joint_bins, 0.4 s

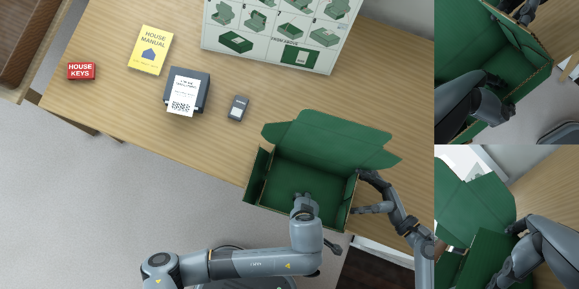R joints 8 29 -17 91 91 -46 27, 556 -93 853, -14 96 -22, 96 8 -28, 96, tips 18 -13 122, 29 102 125, 6 117 122, -18 108 121. L joints 17 24 -55 110 15 -88 63, 423 12 801, -36 -5 -93, -93 1 36, 50, tips 25 -45 119, 29 -106 123, 6 -116 122, -18 -107 121. Torso joints 689. Base. Camera 378 253 1888, 15 6 -99, 37 -93 0

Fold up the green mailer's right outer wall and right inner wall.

116 126 106 148 66 176 151 240 127 127 128 129 130 127 128 121 128 128 128 128 129 128 128 127 128 128 128 126 128 128 128 128 128 128 128 128 128 128 128 128 128 128 128 128
